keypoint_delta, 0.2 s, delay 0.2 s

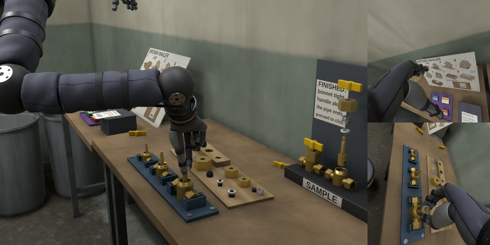R -7 355 813, 7 99 -7, 11 6 99, 15, tips 15 31 124, 24 62 125, 6 60 125, -10 42 56, -22 42 51. L -215 21 1492, 0 100 0, -48 0 -88, 96, tips 15 12 123, 21 -106 124, 4 -106 125, -13 -107 122, -28 -104 102. Base. Camera 448, -1 30 95, 100 3 0

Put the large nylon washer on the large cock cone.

R506502488493504534489499505t501508498i499496499m500496499r500500500l500500500 L500500500
